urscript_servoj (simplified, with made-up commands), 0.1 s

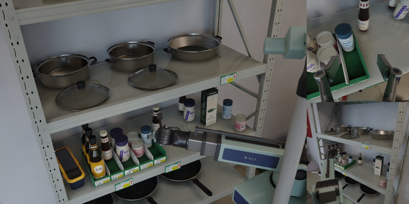R joints -51 96 40 40 -51 -76 73, 564 365 158, 78 -24 -58, -30 -96 -1, 79. Torso joints 628. Base. Camera -533 889 1075, 78 -36 -51, -44 -89 -5
servoj([-0.8948, 1.6684, 0.040, 0.040, -0.8960, -1.3229, 1.2732])
rq_move(44)
set_torso([0.628])
set_base([0.000, 0.000, 0.0000])

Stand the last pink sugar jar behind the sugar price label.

servoj([-0.8173, 1.6728, 0.033, 0.033, -0.9018, -1.4522, 1.3548])
